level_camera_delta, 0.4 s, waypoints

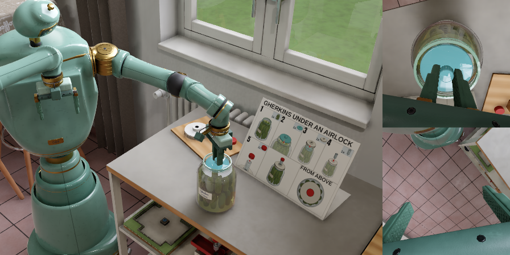R -456 854 1313, 0 100 0, 94 0 34, 110. L 96 980 1213, 1 100 0, -41 0 91, 21. Base. Camera 1177, 0 57 82, 100 0 0

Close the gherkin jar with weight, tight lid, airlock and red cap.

R500500500 L499513500500500500490
